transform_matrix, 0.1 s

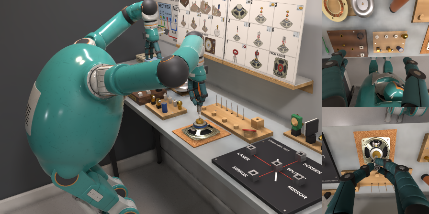R 387 -289 960, 2 2 -100, -10 100 1, 2, tips 0 -10 146, 12 8 147, -12 11 147. L 361 90 1043, -1 0 -100, 0 -100 0, 126, tips 0 75 145, 12 -74 147, -12 -74 147. Base. Camera -201 -1517 1527, 31 87 -39, 92 -37 -10
right matrix: -0.995 -0.097 0.019 0.387 -0.096 0.995 0.016 -0.289 -0.020 0.014 -1.000 0.960; gripper: 0.002; thumb: 0.000 -0.010 0.146; index: 0.012 0.008 0.147; middle: -0.012 0.011 0.147
left matrix: 1.000 0.000 -0.005 0.361 0.000 -1.000 -0.001 0.090 -0.005 0.001 -1.000 1.043; gripper: 0.126; thumb: 0.000 0.075 0.145; index: 0.012 -0.074 0.147; middle: -0.012 -0.074 0.147
base: 0.000 0.000 0.000

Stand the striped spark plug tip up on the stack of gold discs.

right matrix: -0.995 -0.096 0.019 0.387 -0.096 0.995 0.016 -0.289 -0.020 0.014 -1.000 0.959; thumb: 0.000 -0.012 0.146
left matrix: 1.000 0.001 -0.006 0.361 0.001 -1.000 -0.001 0.090 -0.006 0.001 -1.000 1.043
